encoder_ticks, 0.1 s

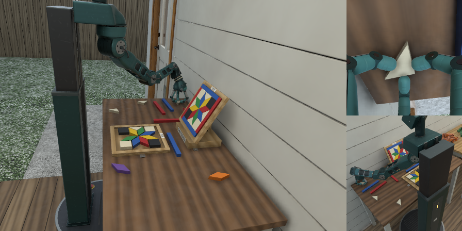R joints -45 48 53 -40 -94 -103, 519 339 830, 0 0 -100, -80 60 0, 26, tips 0 -22 136, 18 10 137, -18 10 136. Torso joints 612. Base. Camera 104 -1153 1431, 23 88 -42, 97 -21 9
1536,2595,2651,1596,983,873,26,0,-22,136,18,10,137,-18,10,136,612,0,0,2048

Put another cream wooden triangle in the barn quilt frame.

1536,2594,2650,1596,985,875,11,0,-19,135,14,8,134,-14,9,134,623,0,0,2048
